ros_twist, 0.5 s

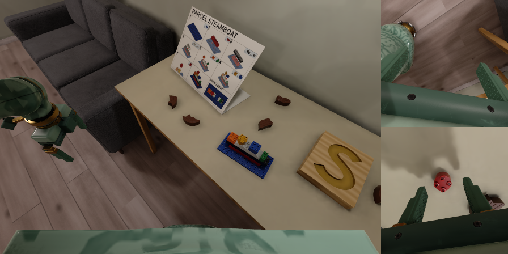R 232 -732 55, -2 0 -100, -60 80 1, 57. L 396 373 113, 1 1 -100, 100 1 1, 110. Base. Head 0 56. Camera 138 0 580, 56 0 -83, 0 -100 0

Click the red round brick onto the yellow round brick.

right_twist: {linear: {x: -0.001, y: -0.004, z: -0.003}, angular: {x: 0.01, y: -0.02, z: 0.00}}
right_gripper: {position: 0.057}
left_twist: {linear: {x: 0.000, y: 0.000, z: 0.000}, angular: {x: 0.00, y: 0.00, z: 0.00}}
left_gripper: {position: 0.110}
cmd_vel: {linear: {x: 0.000, y: 0.000}, angular: {z: 0.000}}
head: {pan: 0.00, tilt: 0.00}
